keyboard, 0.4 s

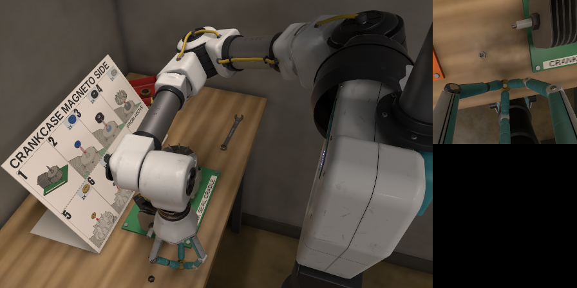R -74 762 392, 0 100 1, 86 0 51, 11, tips 0 -10 199, 11 6 199, -10 6 199. Base. Camera 815, 0 71 70, 100 0 0

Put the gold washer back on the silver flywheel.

> a2 r87 w11 x11 thumb 0 1 -1 index -2 -1 -1 middle 3 -2 -1
